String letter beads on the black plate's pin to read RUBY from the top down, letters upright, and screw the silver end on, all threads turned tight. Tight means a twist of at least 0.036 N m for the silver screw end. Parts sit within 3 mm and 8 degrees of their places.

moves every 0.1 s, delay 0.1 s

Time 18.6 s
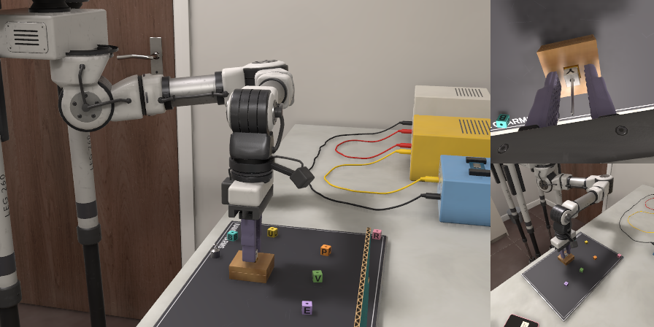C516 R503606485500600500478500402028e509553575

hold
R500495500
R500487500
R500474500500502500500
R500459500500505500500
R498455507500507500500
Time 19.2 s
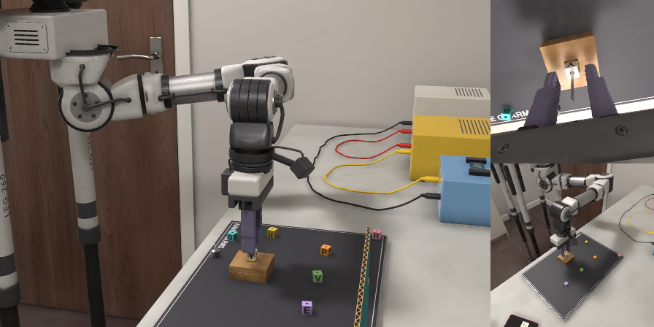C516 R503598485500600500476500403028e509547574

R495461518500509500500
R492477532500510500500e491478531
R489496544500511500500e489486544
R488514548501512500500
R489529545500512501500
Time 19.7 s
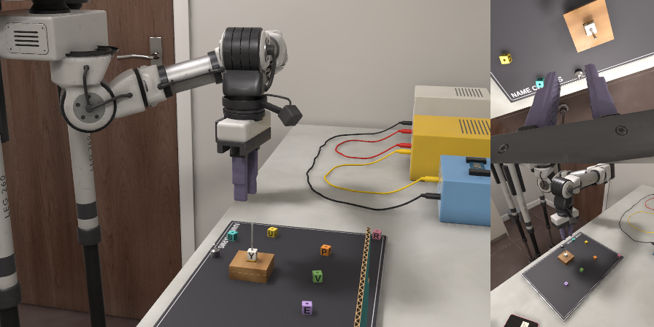C516 R499585500501600500459500409028e504541592

R490537538500511501500
R492537531500510500500
R494530522501507500500
R496520513
R498511507
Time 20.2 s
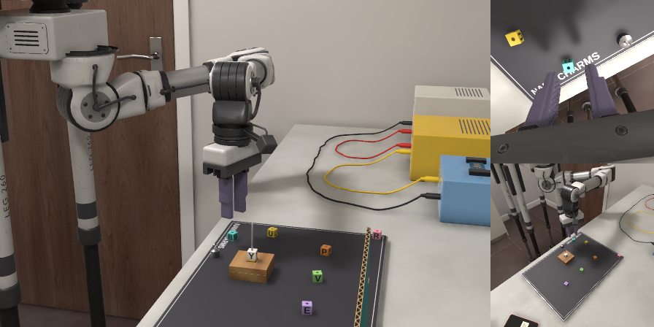C516 R494603517500600500444500417028e500552607

R499504503500500500500
hold
hold
hold
R501509500
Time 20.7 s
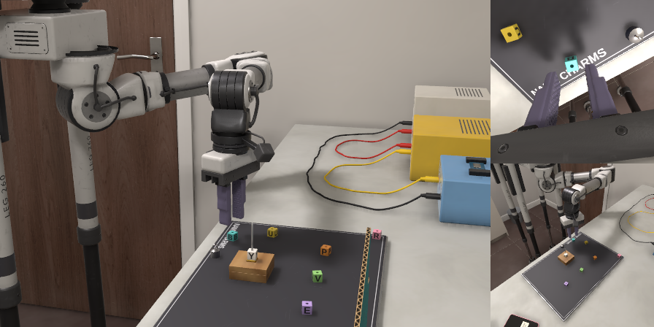C516 R494604518500600500444500417028e500552608

R501518500
R500519500
R500515500
R500509500
hold
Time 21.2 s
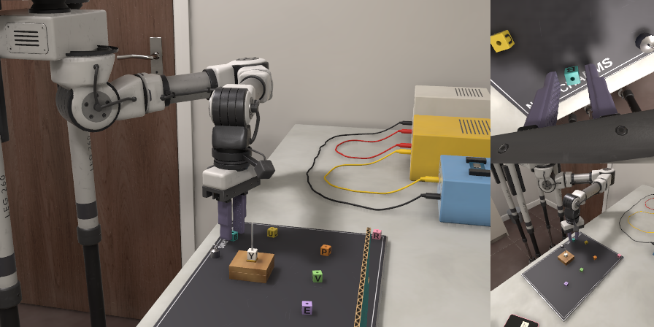C516 R494612518500600500444500417028e500556608

hold
R500500500500500500472
R500500500
hold
hold
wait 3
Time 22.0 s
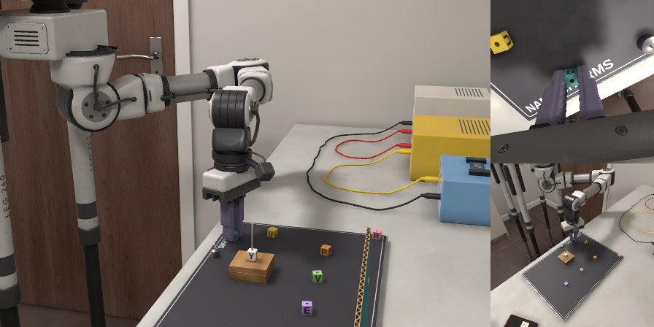C516 R494612518500600500444500417013e500556608

hold
R500492500
R500482499
R501468495500496500500
R503458489500491500500
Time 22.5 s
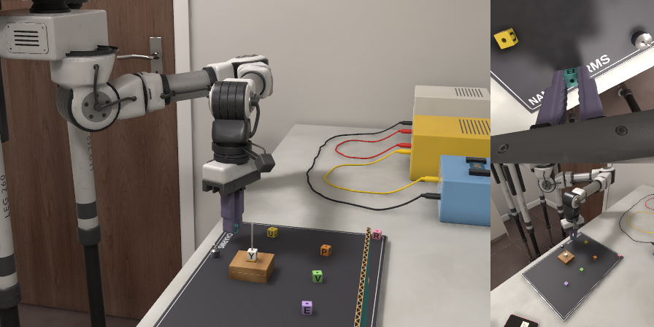C516 R494605517500600500446500416013e501552607

R506457477500488500500
R509463466500486500500
R511473456500485500500
R512482451500486500500
R512491454500488500500
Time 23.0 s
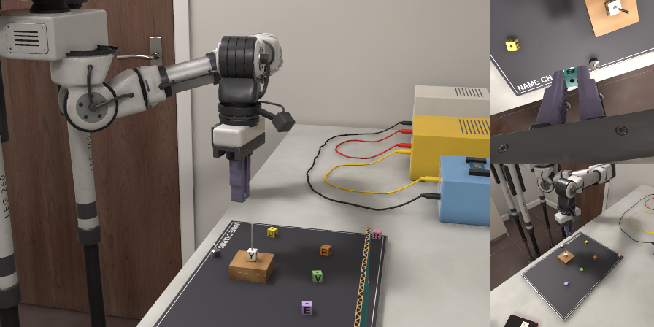C516 R499587498500600500468500405013e505540587

R511497460499490500500
R508500472499493499500
R505500483
R502501493
hold
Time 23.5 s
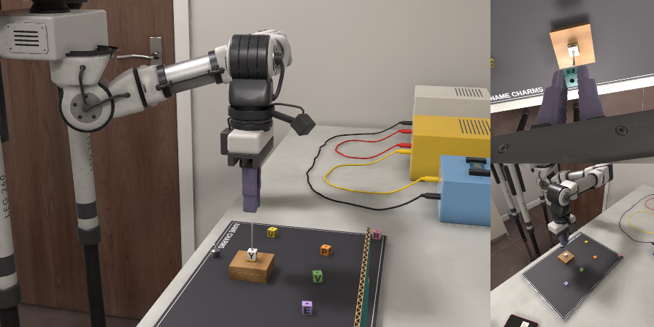C516 R503586485500600500479500402013e507538574

hold
R500500500
hold
R500505500
R500509500
R500510500
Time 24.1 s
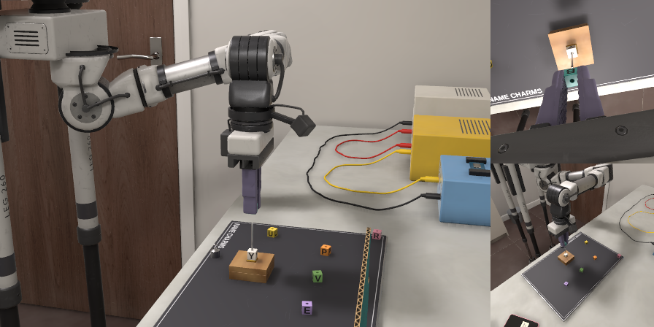C516 R503588485501600500478500402013e507539575

R500510500
R500511500
R500513500
R500518500
R500523500
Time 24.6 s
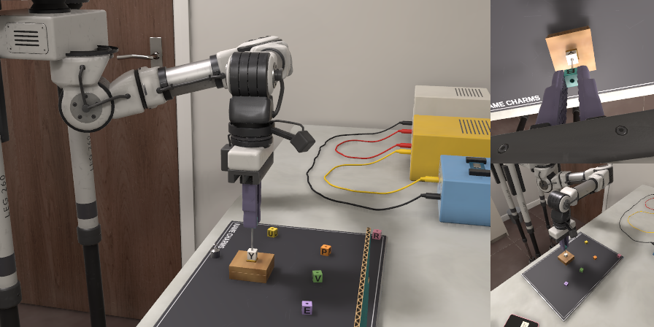C516 R503594485500600500478500402013e508542575

R500522500
R500516500
R500508500
hold
hold
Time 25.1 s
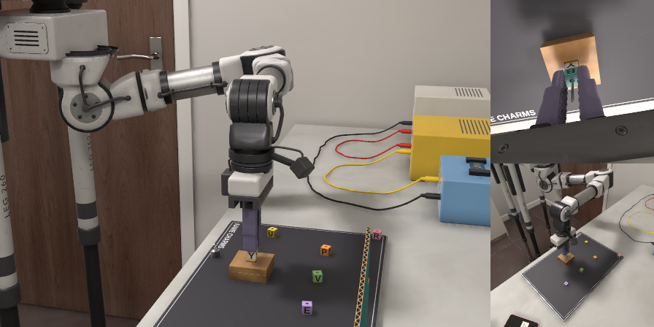C516 R503602485501600500478500402013e509546575

R500500500500500500515
hold
hold
hold
hold
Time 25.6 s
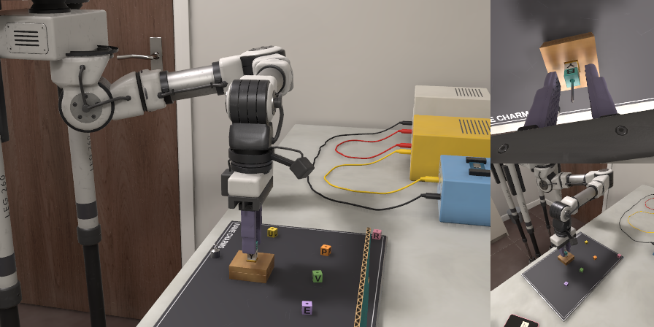C516 R503602485501600500478500402028e509546575

hold
R500499500
R500492500
R500482500
R500468502500503500500
R502459506500506500500
R505464518500507500500
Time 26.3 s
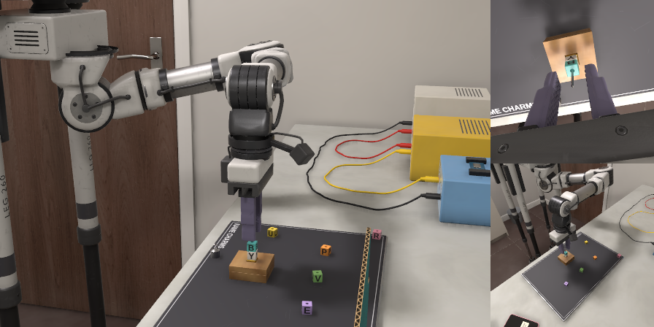C516 R503592486501600500475500403028e507540576

R508477533500508500500
R512495545501509501500
R513510550501510501500
R513524548500510500500
R511533543500510500500
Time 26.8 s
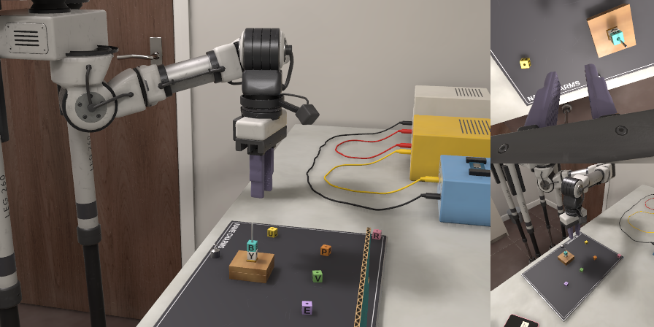C516 R508587506500600500460500408028e503544598

R509535536500509500500
R507533528500507500500
R505524519501504500500
R503515511501502500500
R501507505
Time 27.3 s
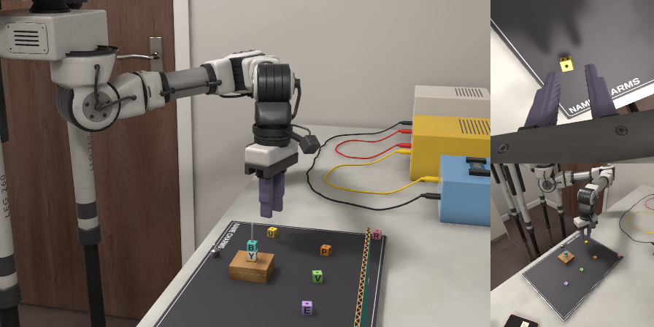C516 R512603522500600500449500414028e499553611

R500502501
hold
hold
R500508500
R500517500500499500500
R500519500
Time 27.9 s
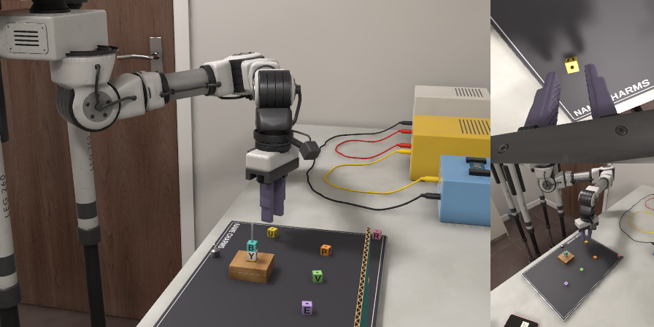C516 R512607522500600500448500414028e499555611

R500516500
R500509500
hold
hold
R500500500500500500472
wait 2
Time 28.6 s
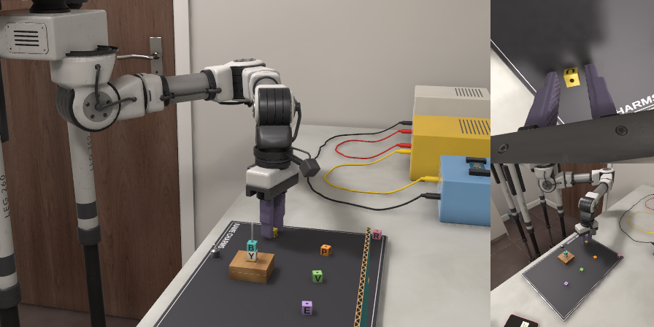C516 R512612522500600500449500414028e499557611

hold
hold
hold
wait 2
R500491500
R500480499500499500500
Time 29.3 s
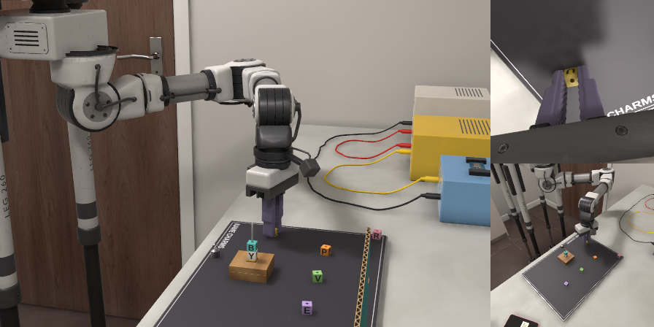C516 R512612522500600500449500414013e499556611

R498465494500496500500
R496455487500493500500
R493456473500490500500
R490463461500489500500
R488475451500488500500
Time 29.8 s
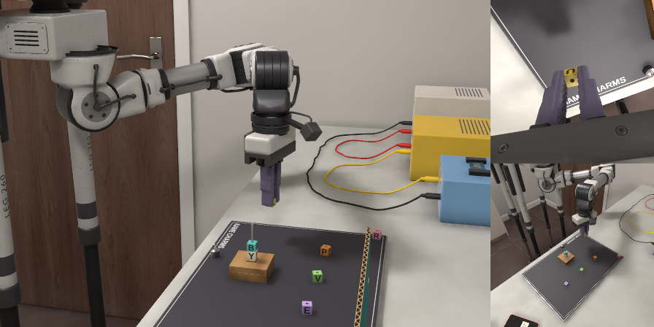C516 R510592514500600500460500408013e502544600

R486486447500488500500
R487494449500490500500
R489498456499492500500
R492499469499495500500
R495500481
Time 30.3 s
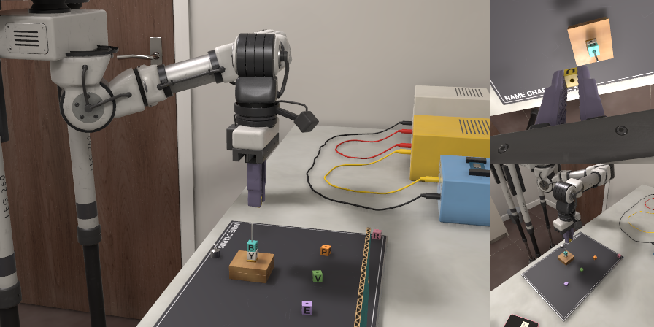C516 R504586488500600500477500403013e507538577

R498500491500499500500
hold
hold
hold
R500506501
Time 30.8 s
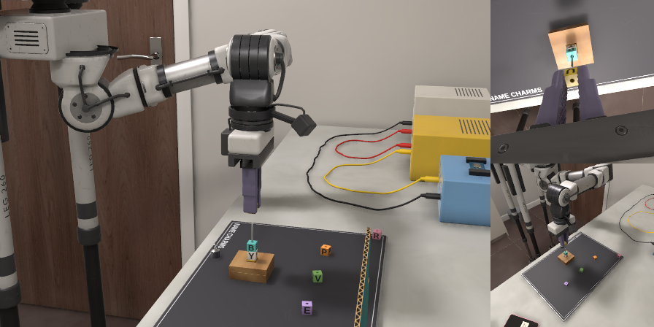C516 R503586485500600500479500402013e507538574

R500511501
R500512500
R500511500
R500514500
R501517500
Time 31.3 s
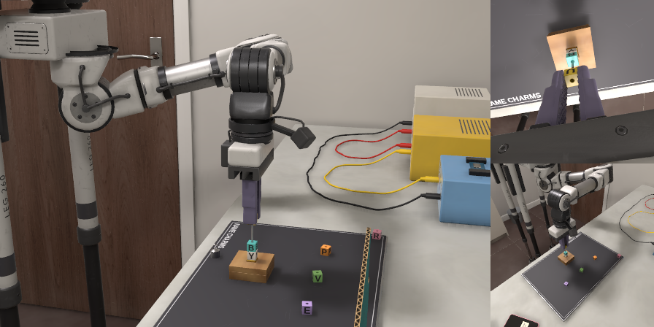C516 R503592485500600500478500402013e508541575

R500518500
R500516500
R500510500
hold
hold
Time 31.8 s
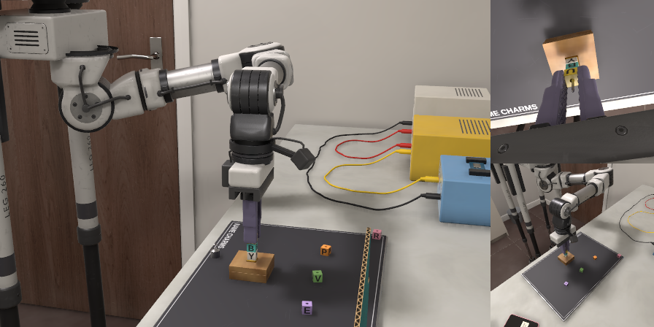C516 R503599485500600500478500402013e508544575

hold
R500501500500500500515
hold
hold
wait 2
R500499500
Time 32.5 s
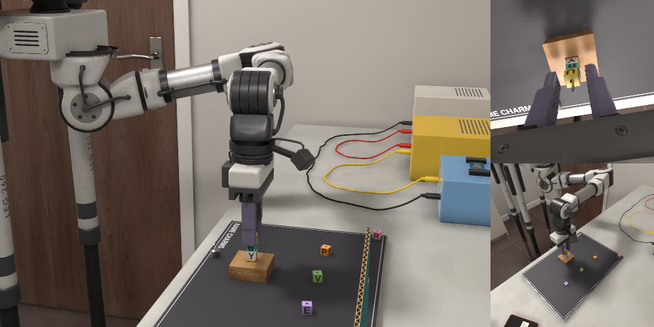C516 R503599485500600500478500402028e508544575

R500498500
R500490500
R501481501
R508472505500501500500
R519470511
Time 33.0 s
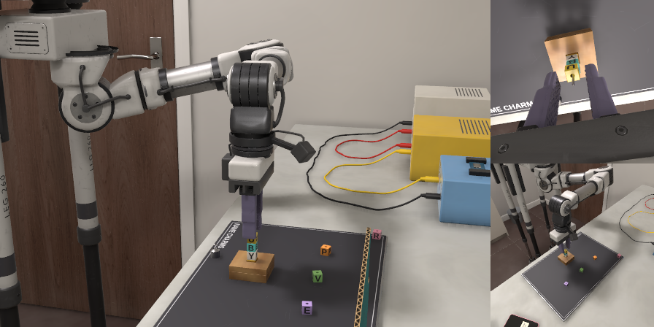C516 R503593486500600500478500402028e507541576

R533478520500502500500
R545491528500503500500
R551501531500504500500
R552506531500504500500
R551511531500503500500
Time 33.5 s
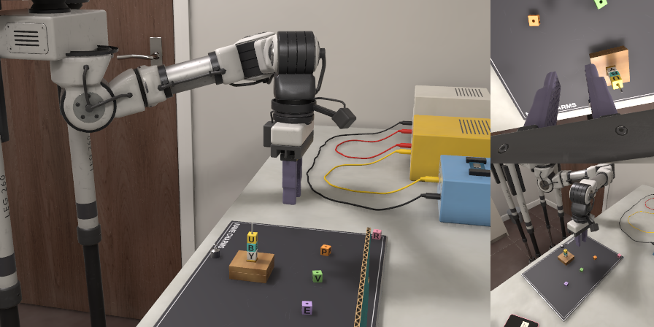C516 R525586499500600500473500404028e506542587

R550515531500503499500
R548521530500503499500
R546525528501503499500
R541527525500503499500
R534526520500503499500
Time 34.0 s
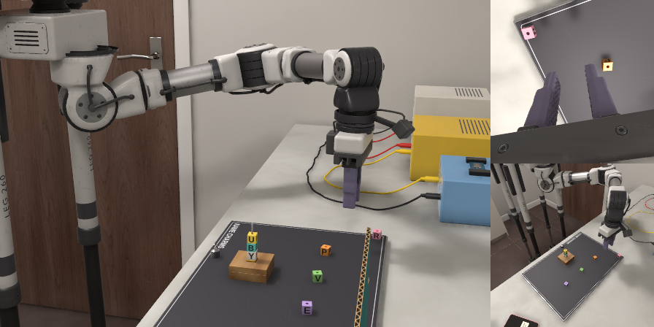C516 R550597515500600500468500405028e506549593

R524520514
R515512508
R507505504
R502502501500500500500
hold
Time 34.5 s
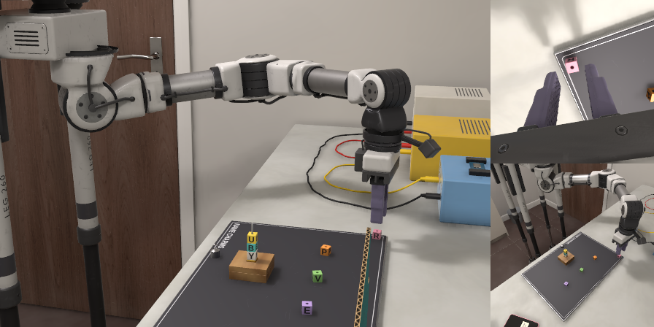C516 R559604521500600500466500406028e506552593

R499500500
R499501500
R499509500
R498517500
R499519501
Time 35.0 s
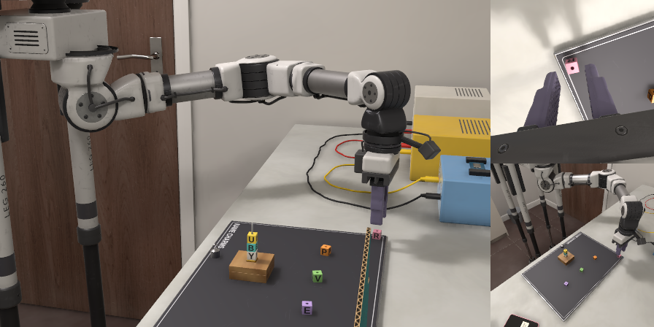C516 R559607521500600500465500406028e506554594

R500516501
R500509500
hold
R500500500
R500500500500499500472
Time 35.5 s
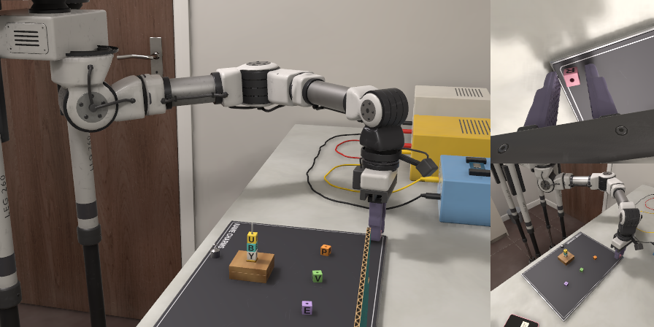C516 R559612521500600500466500406028e506556594

hold
R500500500500500500500
hold
hold
hold
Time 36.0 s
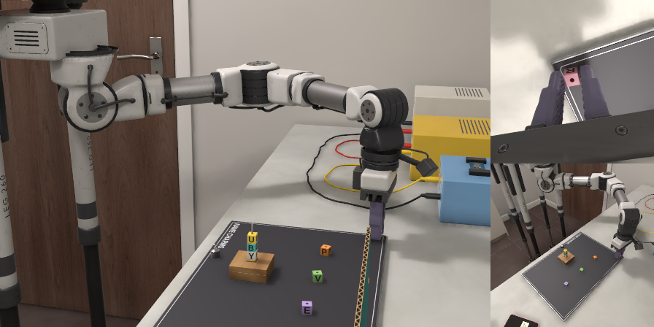C516 R559612521500600500466500406013e506556594

hold
hold
R500491500
R499479499
R494463496500499500500
R487453492500498500500
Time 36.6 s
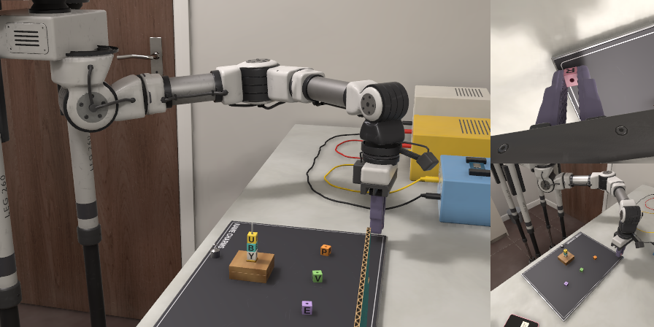C516 R558606521500600500466500406013e506552594

R474454485500498500500
R463463477500497500500
R456476472500497501500
R451487470500497501500
R449494468500497501500
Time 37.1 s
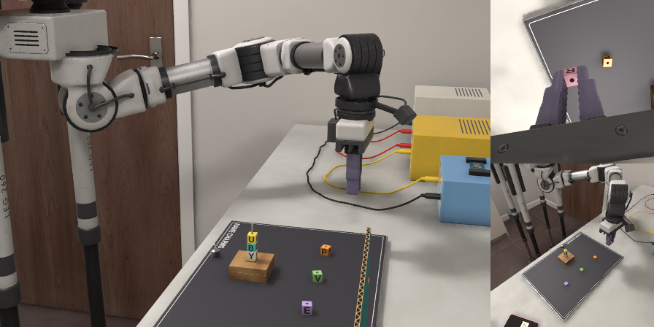C516 R541587510501600500471500404013e505542591

R448498468500497501500
R448500468500497501500
R449500469500497500500
R454500471500497500500
R460500474
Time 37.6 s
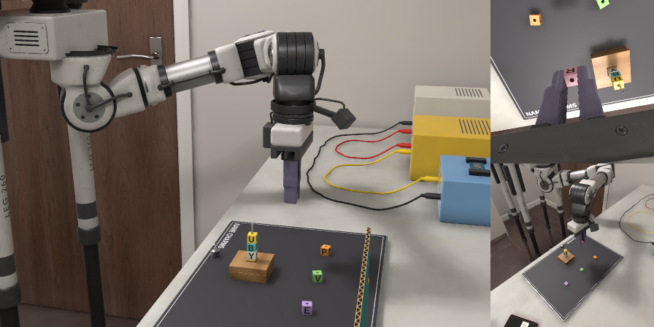C516 R514586492501600500477501403013e506538580

R471500482499499501500
R482500489e502504489
R492500495e501503495
Re500500498
hold
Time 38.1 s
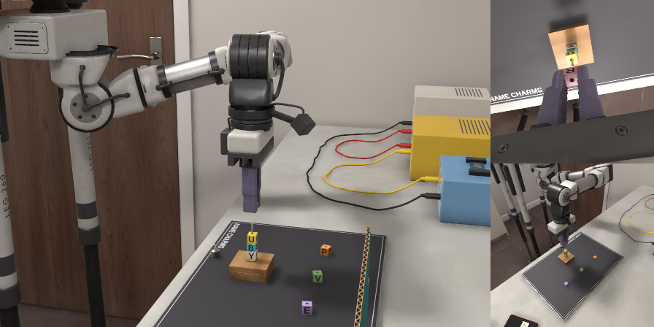C516 R503586485500600500478500402013e507538575

hold
R501505500
R500510500
R500511500
R500510500
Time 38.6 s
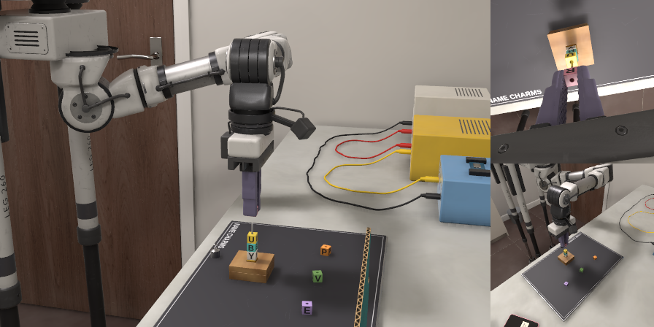C516 R503589485500600500478500402013e507540575

R500510500
R500511500
R500511500
R500510500
R500507500
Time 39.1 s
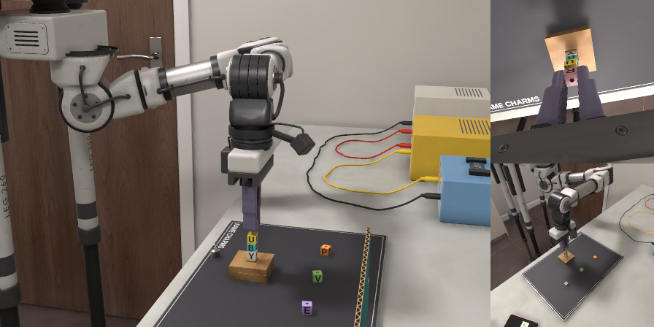C516 R503594485500600500478500402013e508542575

hold
hold
R500500500500500500517
hold
hold
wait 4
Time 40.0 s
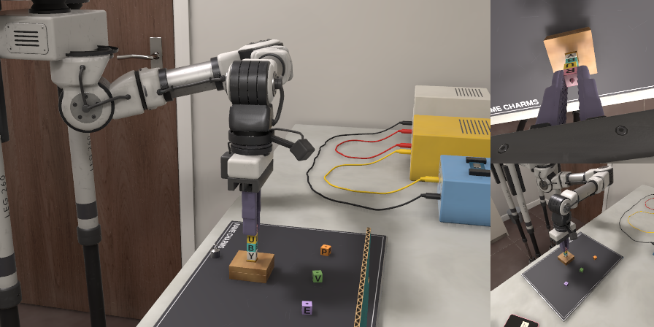C516 R503595485500600500478500402014e508543575

hold
R500499500
R499491501
R497483503500497500500
R492482509500482500500
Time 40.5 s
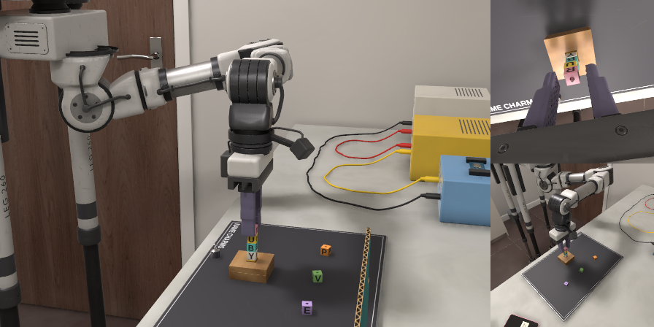C516 R502593485500600500479500402030e507541575

R486487514500465500500
R484495516500455500500
R484501516500451501500
R485508516500450501500
R486514514500449501500
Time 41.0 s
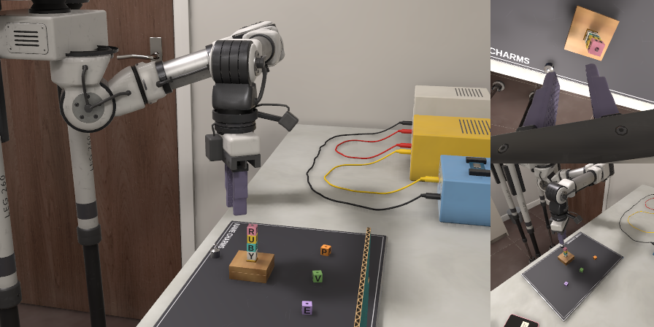C516 R495589493500600500548499412030e504533583

R488517512500449501500e498500509
R489518510500449500500e501508507
R490520509500450500500
R492521508500452500500
R494518507500465501500
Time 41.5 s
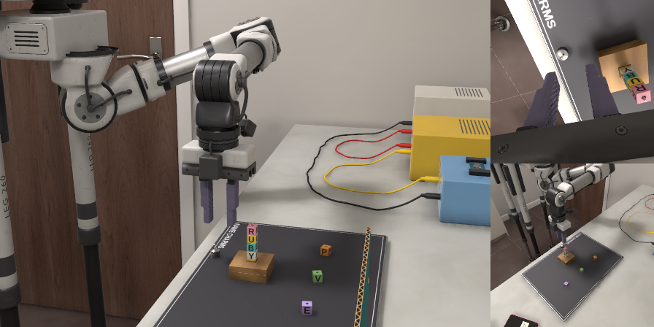C516 R489599498501600500599499487030e503532587

R495515505500481501500
R497508503500492500500
hold
R500500500
hold
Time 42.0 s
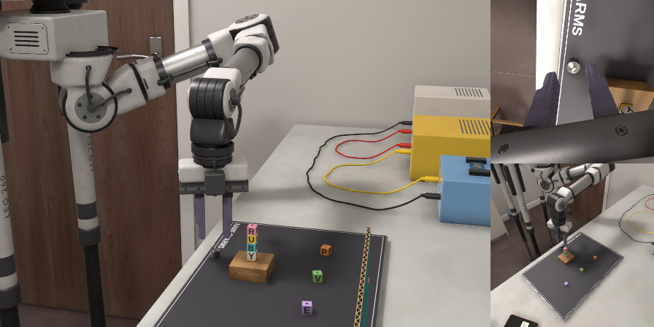C516 R487604500500600500599500513030e503532588

R501502500
R501508499
R501516498
R500518498
R500516499
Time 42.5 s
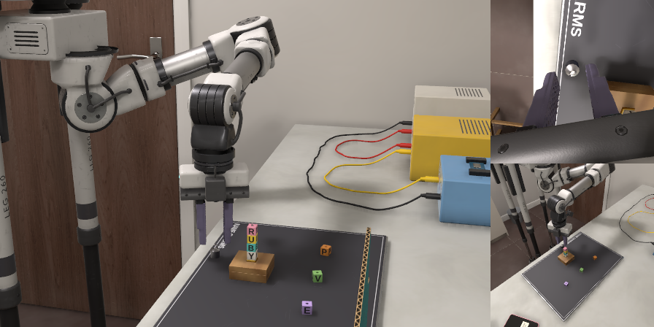C516 R487609500500600500599500513030e504534587

R500509500
hold
hold
R500500500500500500470
hold
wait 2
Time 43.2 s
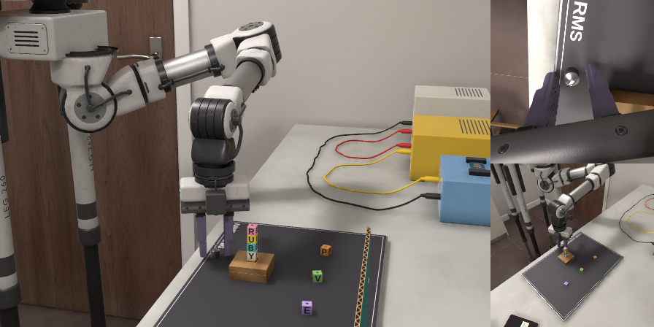C516 R487612500500600500599500513029e504535586

hold
hold
hold
hold
R500490500
R500481500500497500500
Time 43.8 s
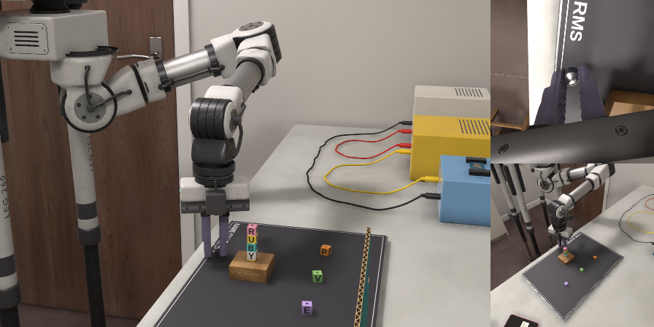C516 R487611500500600500599500513015e504535586

R500476499500483500500
R501476499500467500500e499498502
R502478498500457500500e500500502
R503480497500452500500e501502500
R504480496500451500500e499497498
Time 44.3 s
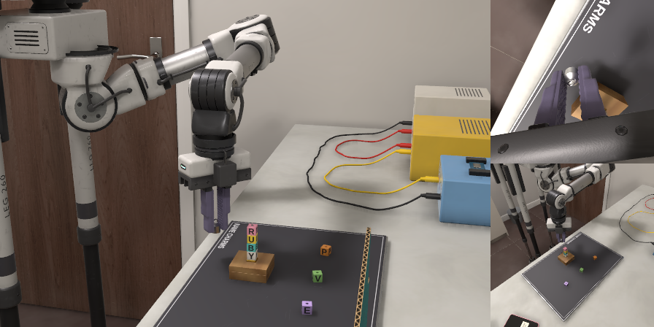C516 R488598499500600500574500567015e503532587

R506481495500451500500e501501497
R508482493500451500500e500497495
R508484491500450501500e501498493
R510486490500450500500e501498491
R512488489500451500500e500495490
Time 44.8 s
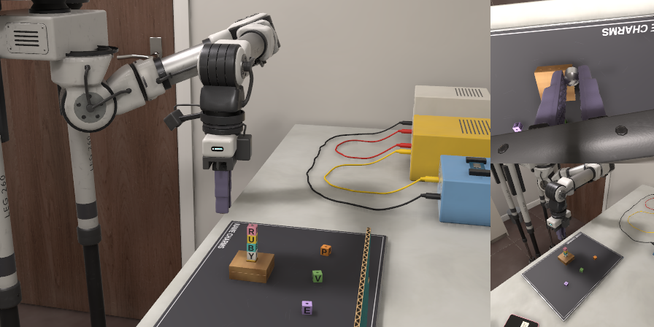C516 R492589495500600500491500600015e503531585

R513491488500451500500e502500488
R514493486500450500500e501497487
R515496485500450500500e498490487
R515498486500453500500e496486487
R513499487500466500500e498491488
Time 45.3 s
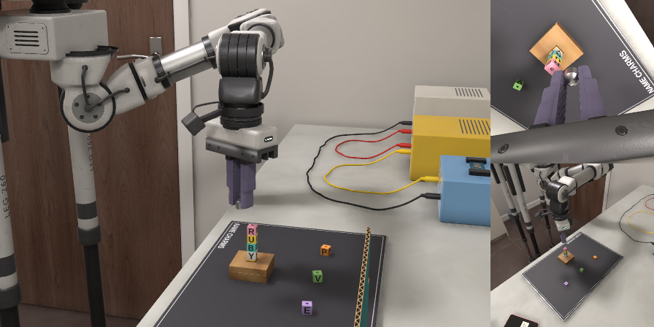C516 R500586488500600500416500554015e503527578

R511499490500481500500
R506500494500492500500
hold
hold
R500500500
R500501500
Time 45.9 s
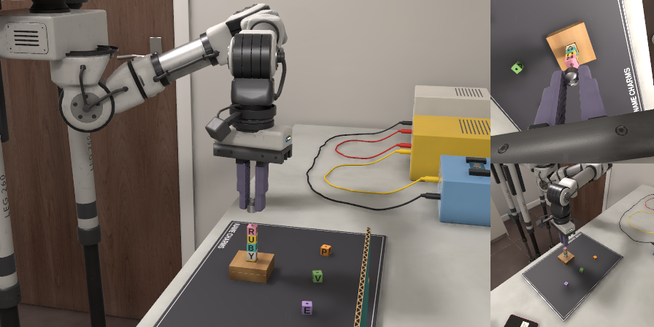C516 R503586485500600500408500538015e503526575

R500504500
R500508501
R500509501
R500508500
R500507500
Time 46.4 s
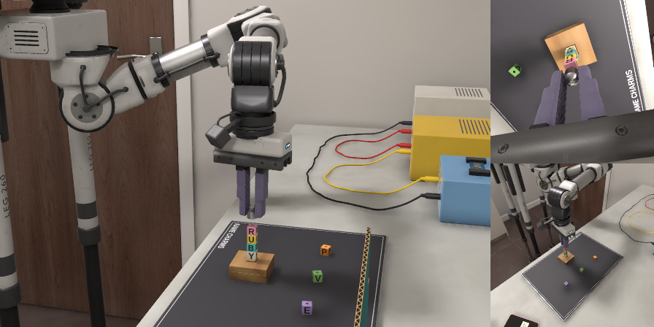C516 R503589485500600500408500538015e503527575

R500505500
R500504500
R500503500
R500502500
R500501500
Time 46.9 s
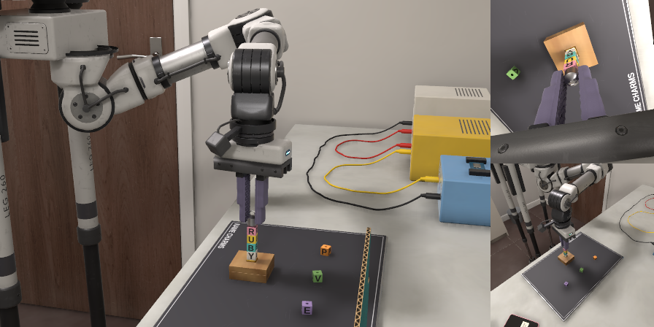C516 R503591485500600500408500538015e504528575

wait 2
R500501500500522500500
R500501500500545500500
R500501500500555500500
R500501500500555500500
R500501500500555500500e506519499
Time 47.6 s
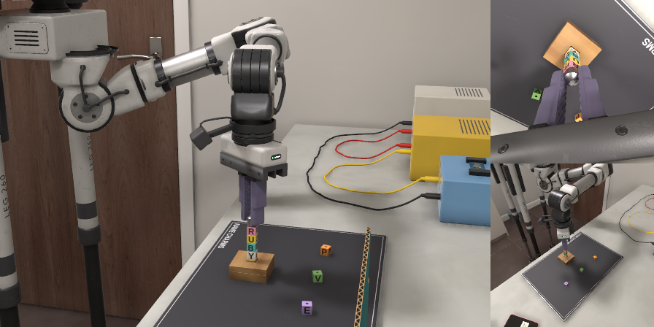C516 R503591485500600500457500590015e506534575

R500501500500555500500
R500501500500555500500
R500501500500555500500
R500501500500555500500
R500501500500555500500
